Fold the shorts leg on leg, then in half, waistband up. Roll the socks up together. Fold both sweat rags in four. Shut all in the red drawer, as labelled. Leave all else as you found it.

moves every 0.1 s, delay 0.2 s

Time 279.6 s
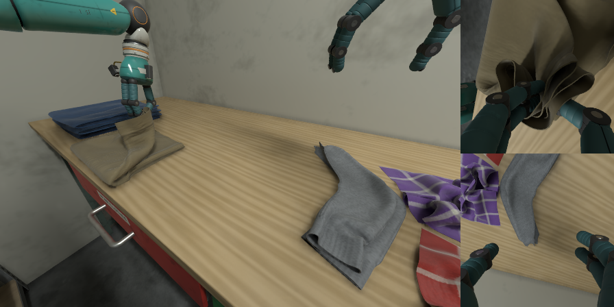C530 R559497328503598517402500518099t500441645i512558647m488557647e579465251 L438534367493597475525526593000t500517645i512502646m488501646e402477319 E535530

hold
L501500500
L502502501499502500500
L502504503498504500500
L502505503498504501500e507498504
L503505502499504501500e506497504
L503504502499504500500e506499503
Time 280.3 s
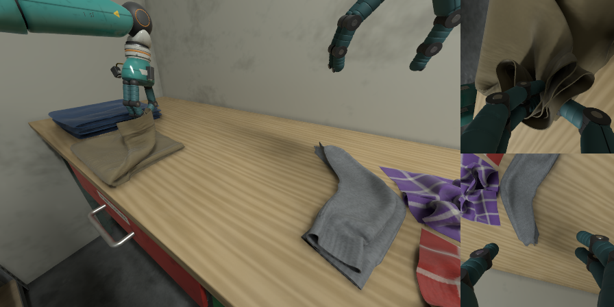C530 R559497328503598517402500518099t500441645i512558647m488557647e579465251 L438535368492596474528527592000t500517645i512502646m488501646e403478320 E535530

L503503503499504500500e507501503
L502505502499504501500
L502506502499504501500
L503504503499504500500
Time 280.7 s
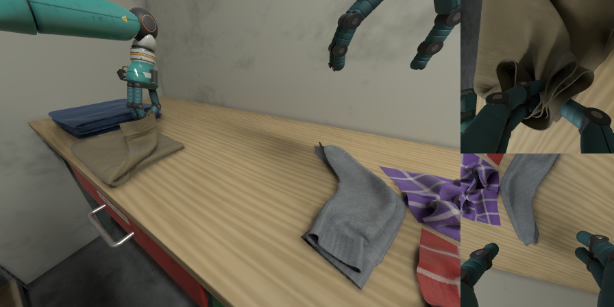C530 R559497328503598517402500518099t500441645i512558647m488557647e579465251 L439537369490596473533529590000t500517645i512502646m488501646e406477321 E535530

L502504502498504500500
L502505502498504501500
L503505502499504501500
L503504502499504501500
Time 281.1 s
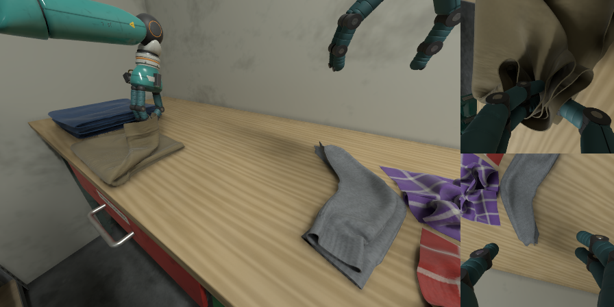C530 R559497328503598517402500518099t500441645i512558647m488557647e579465251 L440539370487595471538531587000t500517645i512502646m488501646e409479322 E535530

L502505502499504500500
L502505502499504500500
L502504503499504501500
L503504503498505501500
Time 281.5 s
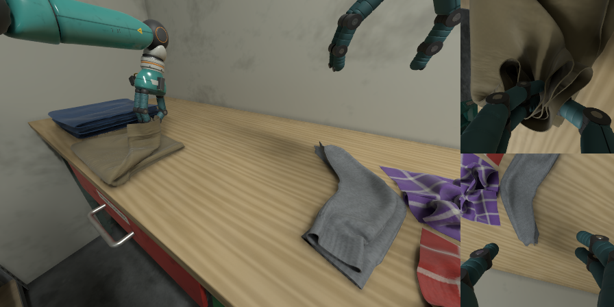C530 R559497328503598517402500518099t500441645i512558647m488557647e579465251 L441541371485594471543533584000t500517645i512502646m488501646e413480324 E535530

L503505502498504500500
L502505502499504500500
L503505502499504501500
L503505502499504501500
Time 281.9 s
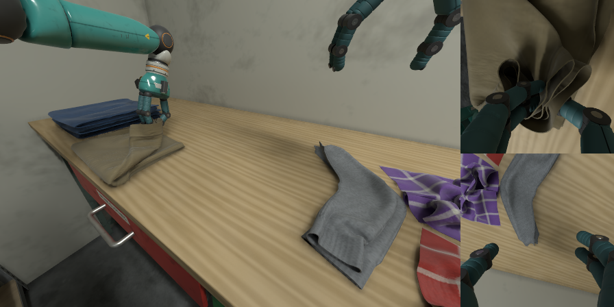C530 R559497328503598517402500518099t500441645i512558647m488557647e579465251 L442543372482593469548536580000t500517645i512502646m488501646e417481325 E535530

L502504502499504501500
hold
L501501501
hold
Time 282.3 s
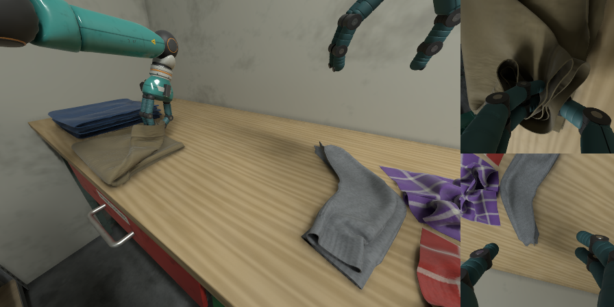C530 R559497328503598517402500518099t500441645i512558647m488557647e579465251 L443545373478593469553538576000t500517645i512502646m488501646e420482326 E535530

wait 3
Lt500487494i500504496m500504496
Lt500524502i500489501m500489501
Lt500529503i500489501m500489501
Lt500529502i500489501m500490501
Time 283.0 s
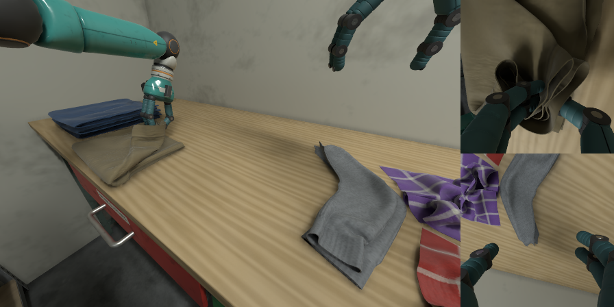C530 R559497328503598517402500518099t500441645i512558647m488557647e579465251 L443545373478593469553538576000t500517645i512501646m488501646e421482326 E535530

Lt500521500i500494501
Lt500515500
Lt500511500
Lt500509500
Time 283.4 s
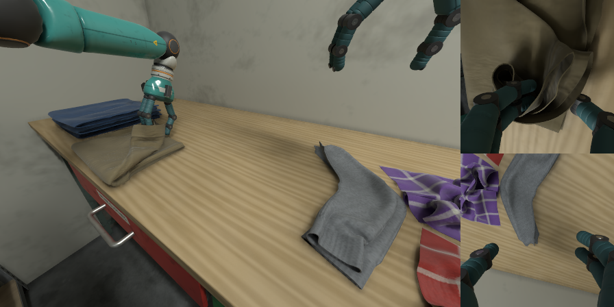C530 R559497328503598517402500518099t500441645i512558647m488557647e579465251 L443545373478593469553538576039t500547648i512490646m488491646e421482326 E535530

Lt500509500
Lt500508499
Lt500508499
Lt500508499
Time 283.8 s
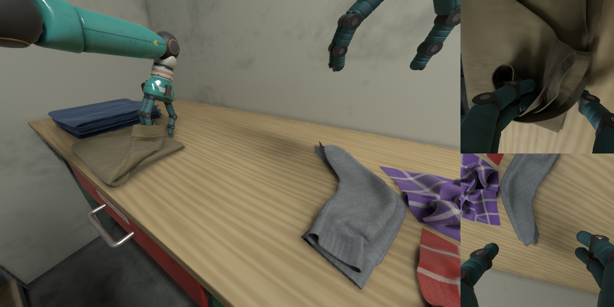C530 R559497328503598517402500518099t500441645i512558647m488557647e579465251 L443545373478593469553538576055t500562648i512489647m488490646e421482326 E535530

Lt500507499
Lt500507498
Lt500508497
L500500499t500508497
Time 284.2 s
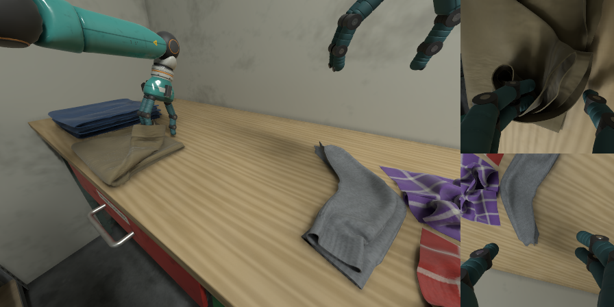C530 R559497328503598517402500518099t500441645i512558647m488557647e579465251 L443545373478593469553538576064t500570647i512489647m488490646e421482326 E535530

L502501498501501499500
L503501497502501498500t500505498
L504501497503500498500t500505498
L504501497503500498500t500504499
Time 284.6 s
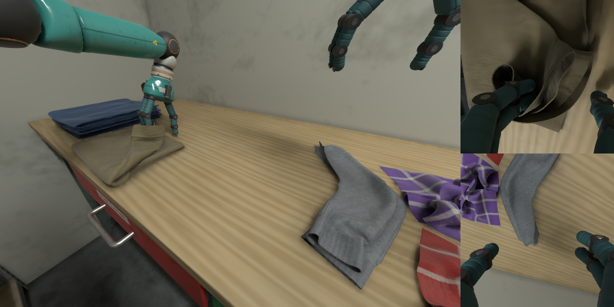C530 R559497328503598517402500518099t500441645i512558647m488557647e579465251 L444545372479593470553537576072t500579644i512489647m488490646e420482325 E535530

L504501496503501498500
L504501496502501498500
L504501496502501498500t500498500
L504501497503501497500
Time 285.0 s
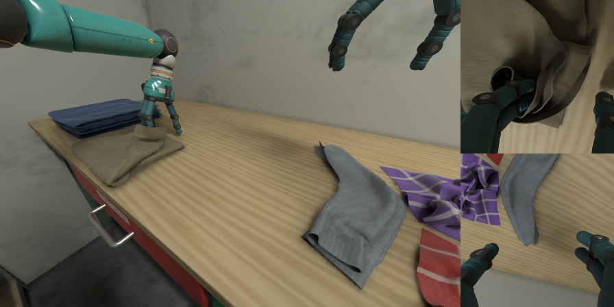C530 R559497328503598517402500518099t500441645i512558647m488557647e579465251 L446546371482595475555531577077t500584642i512489647m488489646e415482324 E535530

L504501496503500498500t500499500
L505501496503500498500t500501500
L505502496503501498500
L504501497502501498500
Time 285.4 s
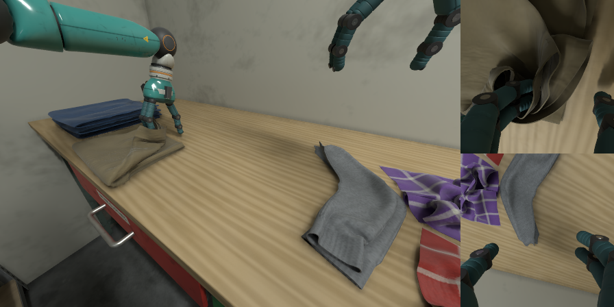C530 R559497328503598517402500518099t500441645i512558647m488557647e579465251 L448546369484596479557526578076t500582642i512489647m488489646e411482323 E535530

L504501497502500498500
L504501496503500498500
L505501496502501498500
L505500497502501498500
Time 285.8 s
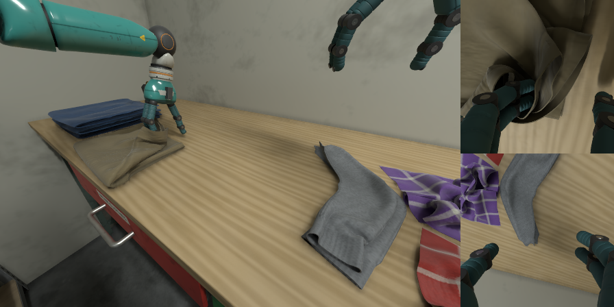C530 R559497328503598517402500518099t500441645i512558647m488557647e579465251 L449547368487597482558522578077t500583642i512489647m488489646e409482322 E535530

L505501497
L504501496502500499500
L505501496502501498500
L504501497
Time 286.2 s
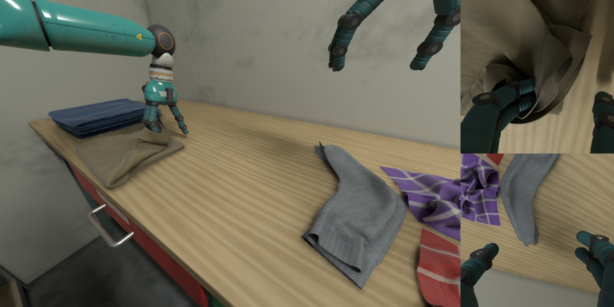C530 R559497328503598517402500518099t500441645i512558647m488557647e579465251 L452547366489598485559518578077t500583642i512489647m488489646e407482321 E535530

L505501497501500499500
L505501496501500499500
L505501497501501499500
L505501497
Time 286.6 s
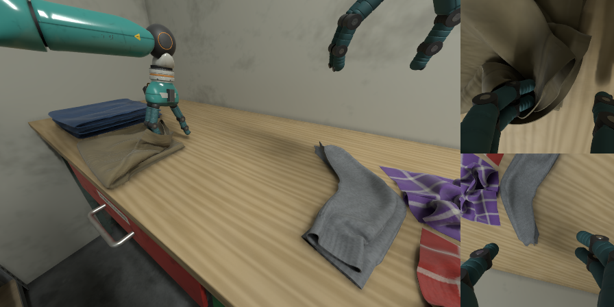C530 R559497328503598517402500518099t500441645i512558647m488557647e579465251 L453548365491599487560516578077t500583642i512489647m488489646e406482320 E535530

L505501496501501499500
L505501496
L504501497501500499500
L505501497
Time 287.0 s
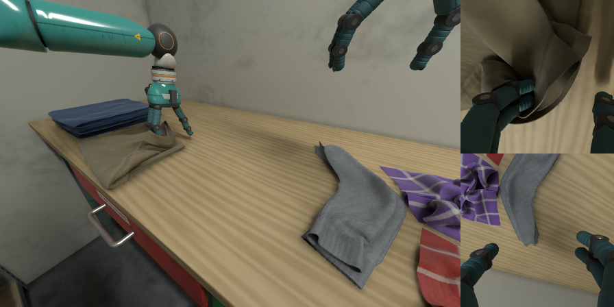C530 R559497328503598517402500518099t500441645i512558647m488557647e579465251 L456548364492599489561514578077t500583642i512489647m488489646e405483320 E535530

L505501497501500499500
L506501497501501499500
L505500497
L505500497501501499500
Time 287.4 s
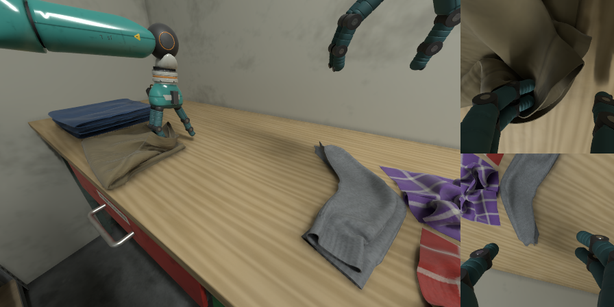C530 R559497328503598517402500518099t500441645i512558647m488557647e579465251 L458548362493599490562512578077t500583642i512489647m488489646e405483320 E535530

L505501497
L505501496501500499500
L505501496
L505501497501500499500
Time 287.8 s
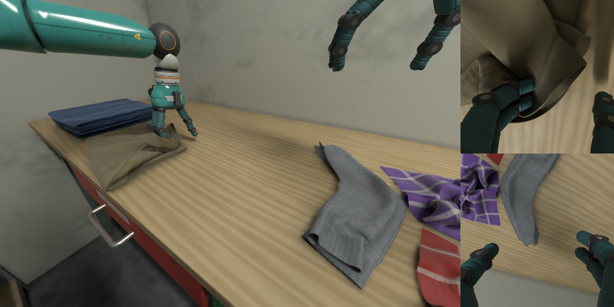C530 R559497328503598517402500518099t500441645i512558647m488557647e579465251 L460548361494599492563510577077t500583642i512489647m488489646e405483320 E535530

L505501497501501499500
L505501497
L505501497501500499500
L505501497501500499500
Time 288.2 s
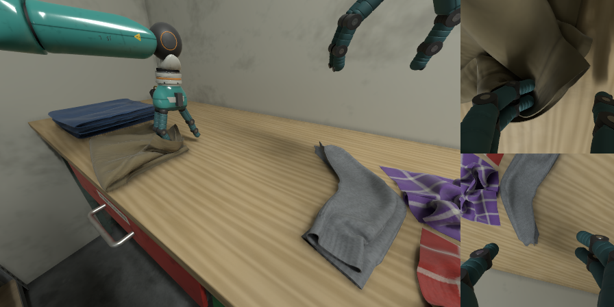C530 R559497328503598517402500518099t500441645i512558647m488557647e579465251 L462549360495600493563509577077t500583642i512489647m488489646e405483320 E535530

L505500497501501499500
L505500497
L505501497501500499500
L505501497
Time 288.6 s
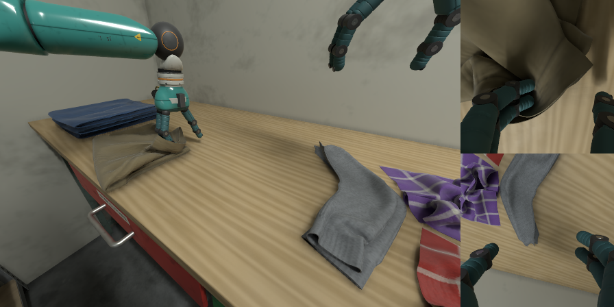C530 R559497328503598517402500518099t500441645i512558647m488557647e579465251 L464549358496600494564507576077t500583642i512489647m488489646e405484319 E535530

hold
L502500499
hold
hold
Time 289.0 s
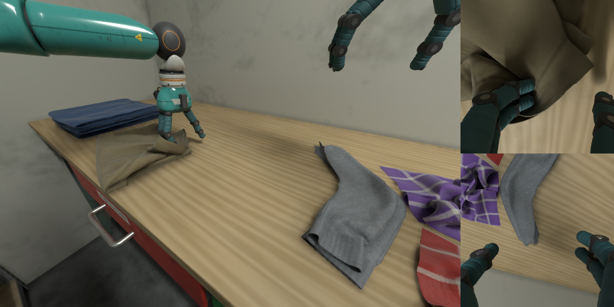C530 R559497328503598517402500518099t500441645i512558647m488557647e579465251 L466549357497600495564506577077t500583642i512489647m488489646e405484319 E535530

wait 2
L500499500501500500500t500498501i500495501m500496501
L499493500t500480505i500454499m500455499
L498486501501500501500t500480503i500444497m500444497
L496477503502500503500t500484501i500454496m500441491
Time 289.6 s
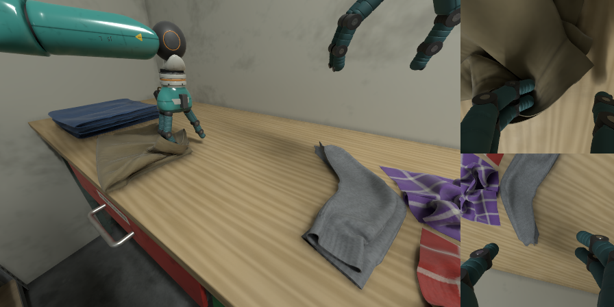C530 R559497328503598517402500518099t500441645i512558647m488557647e579465251 L466549357497600496564505576077t500583642i512488647m488488647e405484320 E535530

L495470503504500503500t500491499i500482497m500457487
L494467503505500504500i500499500m500482493
L493468502505500505500i500505501m500506502
L492468502506500506500m500519507
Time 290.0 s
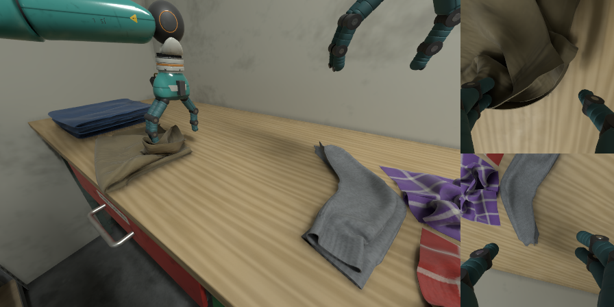C530 R559497328503598517402500518099t500441645i512558647m488557647e579465251 L464539358494600499564504577112t500562646i512437645m488428642e404479320 E535530

L492468501507501506500m500518507
L490469499507500506500m500512504
L488469498507500506500
L488469497507500506500e494478497
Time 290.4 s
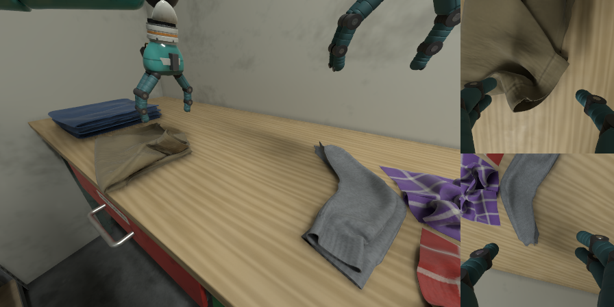C530 R559497328503598517402500518099t500441645i512558647m488557647e579465251 L461525359486599509564502577103t500559646i512441646m488436645e403472320 E535530

L487470497506500506500e494476496
L489476497505500505500e495482496
L492484498504500504500e496486497
L496492499
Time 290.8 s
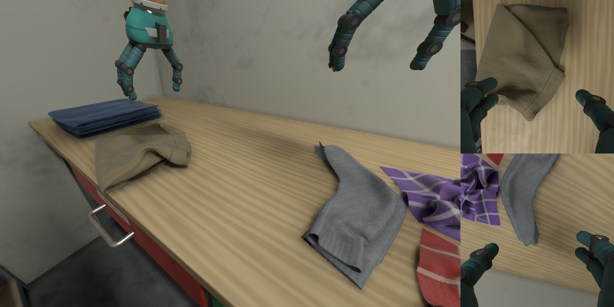C530 R559497328503598517402500518099t500441645i512558647m488557647e579465251 L455512358477595519564500577100t500559646i512442646m488441646e400463319 E535530

hold
L500499500
hold
L500501499i500505500m500505500
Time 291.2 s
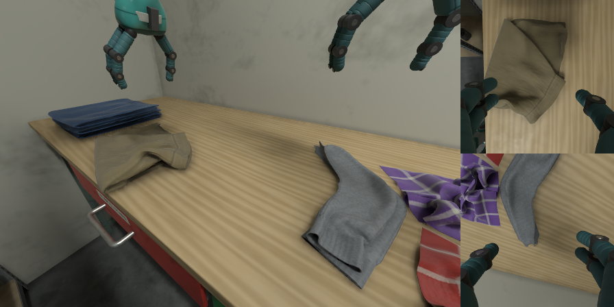C530 R559497328503598517402500518099t500441645i512558647m488557647e579465251 L453507358474594523564500577100t500559646i512442646m488442646e399459318 E535530

L504505496500497498500t500492499i500513500m500513500
L508509492500494497500t500491499i500513500m500513500
L512515487499490495500t500491499i500513500m500513500
L515519484499487493500t500493500i500513500m500513500
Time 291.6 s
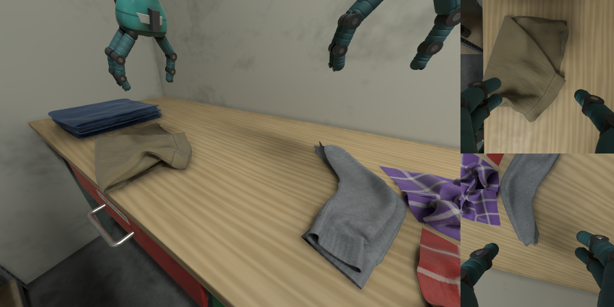C530 R559497328503598517402500518099t500441645i512558647m488557647e579465251 L454509357475594522562498579089t500555646i512449646m488449646e399459318 E535530

L516520483500486492500t500494500i500512500m500512500
L515520483500486493500t500493500i500511500m500511500
L514520484499486493500t500492500i500505500m500505500
L513520486499486493500t500491500i500504500m500504500
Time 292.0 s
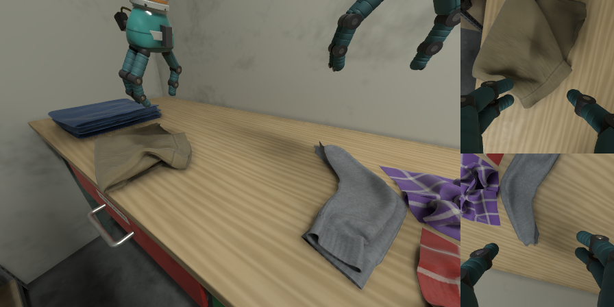C530 R559497328503598517402500518099t500441645i512558647m488557647e579465251 L461516350481597517545494589065t500546645i512464646m488464646e400463319 E535530

L512519488499486492500t500499500i500501500m500501500
L510519489499486492500t500492499i500508499m500508499
L508519490499486492500t500497500i500501500m500501500
L507518492499486493500t500495500
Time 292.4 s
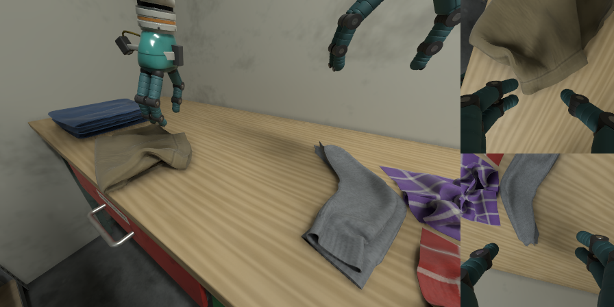C530 R559497328503598517402500518099t500441645i512558647m488557647e579465251 L466525343488599512524491597054t500539645i512468646m488468646e401468319 E535530

L505518494499486493500t500497500i500500501m500501500
L503518496500487493500t500487498i500509498m500509498
L501517499500491495500t500498500i500499500m500499500
L500517500500495497500
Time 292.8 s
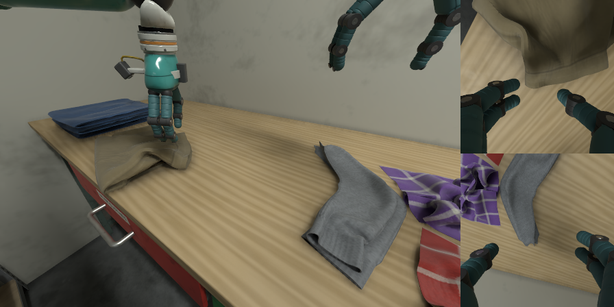C530 R559497328503598517402500518099t500441645i512558647m488557647e579465251 L469534340498600509500491600042t500532645i512472646m488472646e398473317 E535530

L500517500
L500517500t500502501
L500516500
L500516500
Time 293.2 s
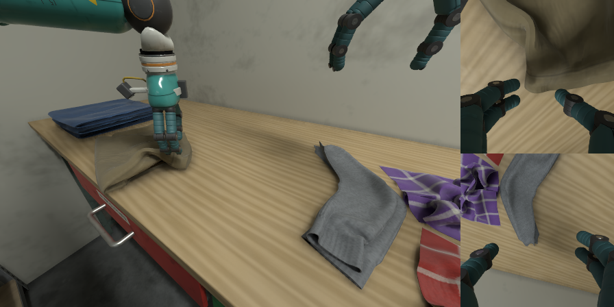C530 R559497328503598517402500518099t500441645i512558647m488557647e579465251 L469541340500600509495491600045t500532645i512470646m488470646e397475317 E535530

L500516500
L500514500
L500511500
L500508500
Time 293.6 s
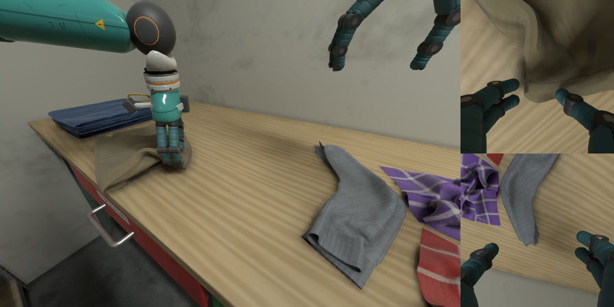C530 R559497328503598517402500518099t500441645i512558647m488557647e579465251 L469548340500600509495491600045t500532646i512469646m488470646e398479317 E535530

L500505500
hold
hold
hold
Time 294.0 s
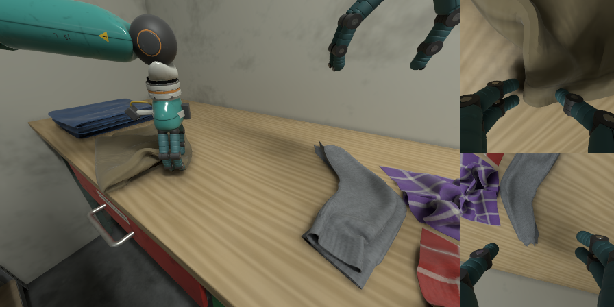C530 R559497328503598517402500518099t500441645i512558647m488557647e579465251 L469551340500600509495491600045t500532646i512469646m488470646e398481316 E535530

L497502500
L495504500
hold
hold
hold
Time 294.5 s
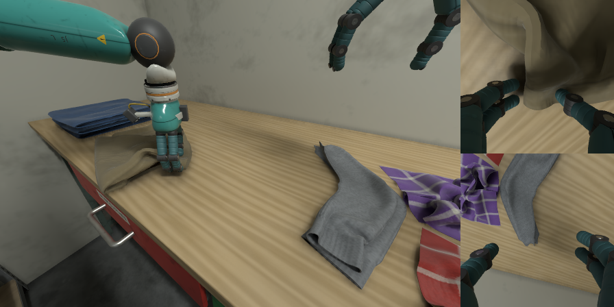C530 R559497328503598517402500518099t500441645i512558647m488557647e579465251 L468552340500600509495491600045t500532646i512469646m488470646e397481316 E535530

hold
L500501500
L500502500
L500503500
hold
L500502501
L500502501
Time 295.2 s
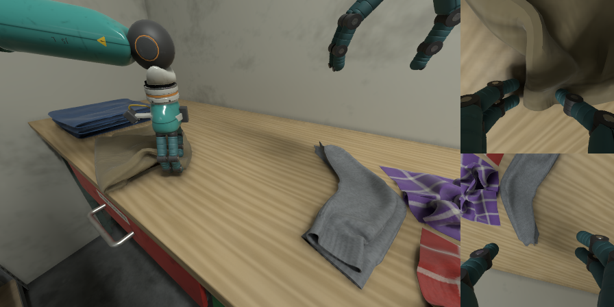C530 R559497328503598517402500518099t500441645i512558647m488557647e579465251 L468552340500600509495491599045t500532646i512469646m488470646e397481316 E535530

L499503500
hold
L500501500
hold
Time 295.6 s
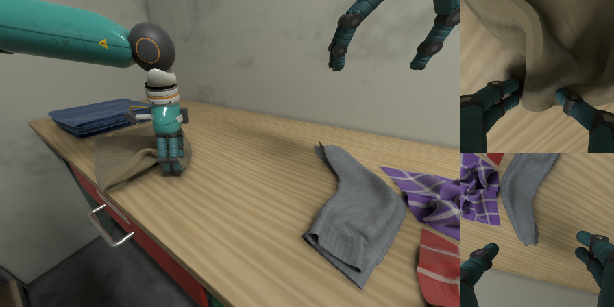C530 R559497328503598517402500518099t500441645i512558647m488557647e579465251 L468553340500600509495491599045t500532646i512469646m488470646e397481316 E535530

hold
Lt500496499i500504500m500504500
Lt500495500
Li500505500m500504500
Lt500496500i500504500m500504500
Lt500495500i500504500m500504500
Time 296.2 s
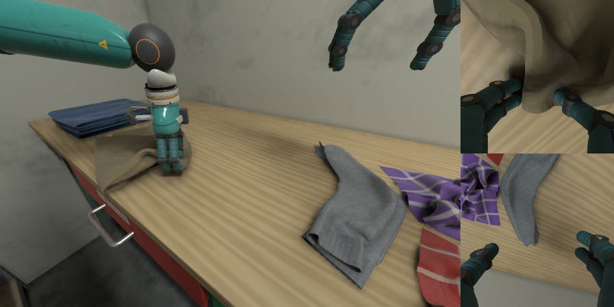C530 R559497328503598517402500518099t500441645i512558647m488557647e579465251 L468553340500600509495491599039t500529645i512472646m488472646e397481316 E535530

L500501500t500495500i500504500m500504500
L500502500t500495500i500504500m500504500
Lt500495500i500504500m500504500
Lt500495500i500504500m500504500
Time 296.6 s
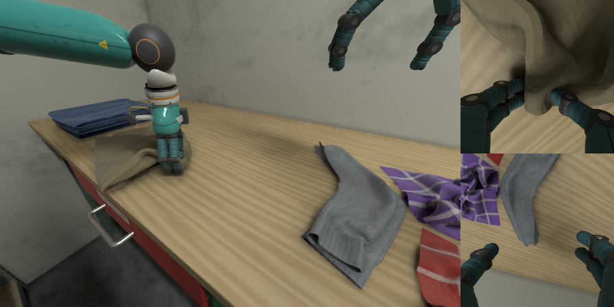C530 R559497328503598517402500518099t500441645i512558647m488557647e579465251 L468553340500600509495491599031t500525646i512477646m488477646e397481316 E535530

Lt500494500i500504500m500504500
Li500505500m500504500
Lt500499499i500505500m500504500
L499503499499500501500i500505500m500504500
L499502499i500505500m500505500
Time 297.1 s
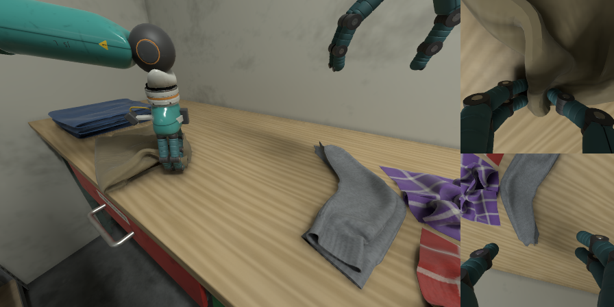C530 R559497328503598517402500518099t500441645i512558647m488557647e579465251 L468553340500600509495491599023t500521646i512482647m488481646e397481316 E535530

Li500505500m500505500
Lt500500501i500505500m500505500
Li500506500m500505500
L500502500i500506500m500505500
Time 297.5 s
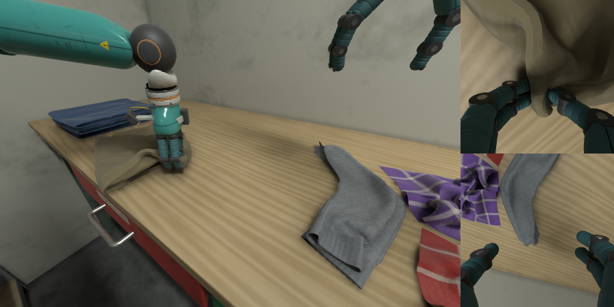C530 R559497328503598517402500518099t500441645i512558647m488557647e579465251 L468553340499600509495491599020t500523645i512486647m488486647e397482316 E535530

Li500506500m500505500
Lt500500499i500507499m500505500
Li500507499m500506500
Li500507499m500506500
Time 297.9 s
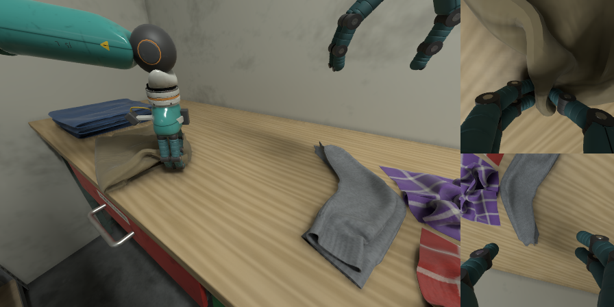C530 R559497328503598517402500518099t500441645i512558647m488557647e579465251 L468553340499600509495491599015t500523646i512491648m488491647e398482316 E535530

L499501501i500507499m500506499
Lt500495499i500505498m500505498
Lt500482494i500514493m500513493
L500502500t500471487i500522487m500520488
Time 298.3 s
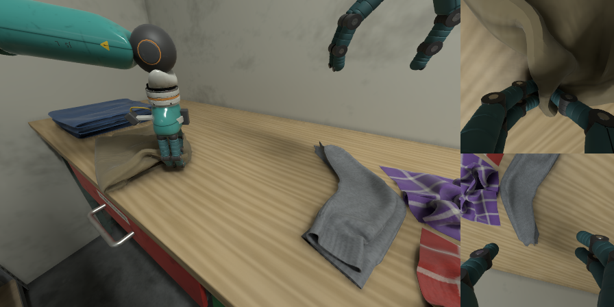C530 R559497328503598517402500518099t500441645i512558647m488557647e579465251 L468553340499600509495491600011t500524645i512496647m488497647e398482316 E535530

L500502500t500469484i500524485m500521487
Lt500471485
hold
Lt500472486
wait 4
L500497500500499500500
L500494501501498500500
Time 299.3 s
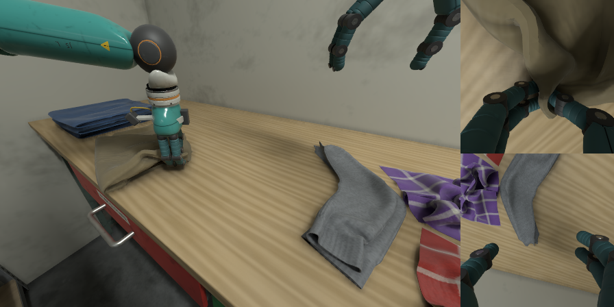C530 R559497328503598517402500518099t500441645i512558647m488557647e579465251 L468553340499600509495491599001t500519644i512499646m488501644e398482316 E535530

L500490502502497500500
L501486503503496499500
L501486505503496499500
L501488506503495500500
